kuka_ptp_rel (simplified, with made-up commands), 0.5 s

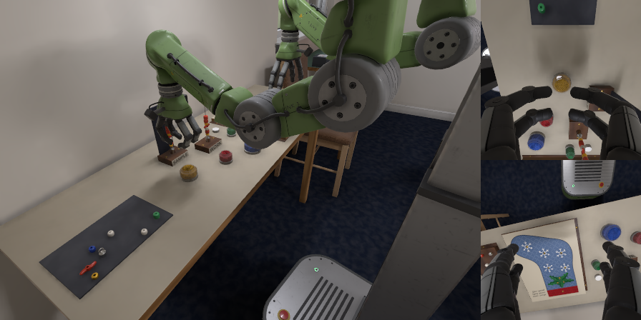R joints 8 -27 88 58 105 165 7, 451 -247 206, 0 0 -100, 0 100 0, 126, tips 18 -74 147, 18 74 147, -18 74 147, -18 -74 147. L joints 3 -8 57 66 118 151 -56, 501 219 133, 0 -1 -100, 99 17 0, 24, tips 18 20 130, 18 -20 131, -18 -20 131, -18 20 131. Torso joints 739. Base. Camera -62 567 495, 57 -61 -55, -74 -67 -2

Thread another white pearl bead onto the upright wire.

L: PTP_REL {A1 15.86, A2 2.35, A3 -6.62, A4 -0.51, A5 8.17, A6 -10.32, A7 -7.74}
